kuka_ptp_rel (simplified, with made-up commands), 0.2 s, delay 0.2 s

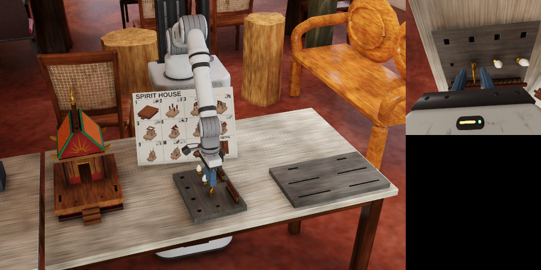R joints 3 59 79 0 41 82, 698 -29 92, 1 0 -100, -100 -9 -1, 34. Torso joints 608. Base. Camera 1997 -365 1105, -83 20 -52, 24 97 -2

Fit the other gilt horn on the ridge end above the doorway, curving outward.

PTP_REL {A1 0.02, A2 2.13, A3 -1.07, A4 0.00, A5 -1.08, A6 -0.03}
